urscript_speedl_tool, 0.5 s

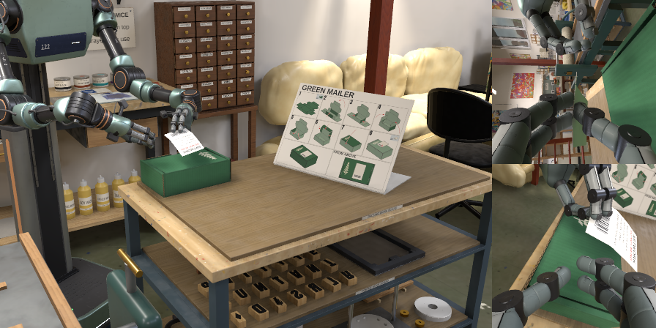R -295 479 1548, 67 56 48, 72 -34 -61, 5, tips 0 -12 145, 12 11 146, -12 10 146. L -211 462 1601, -10 18 -98, 2 98 18, 0, tips 0 6 145, 12 -7 147, -12 -7 146. Base. Camera 636, 0 33 94, 100 0 0

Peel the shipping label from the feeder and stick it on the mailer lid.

speedl(in_tool([-0.028, 0.092, 0.040, -0.02, -0.03, 0.70]), a=5) # right
rq_move(243) # right
set_thumb([0.000, 0.000, 0.000]) # right
set_index([0.000, 0.000, 0.000]) # right
set_middle([0.000, 0.000, 0.000]) # right
speedl(in_tool([0.000, 0.000, 0.000, 0.00, 0.00, 0.00]), a=5) # left
rq_move(255) # left
set_thumb([0.000, 0.000, 0.000]) # left
set_index([0.000, 0.000, 0.000]) # left
set_middle([0.000, 0.000, 0.000]) # left
set_base([0.000, 0.000, 0.000])
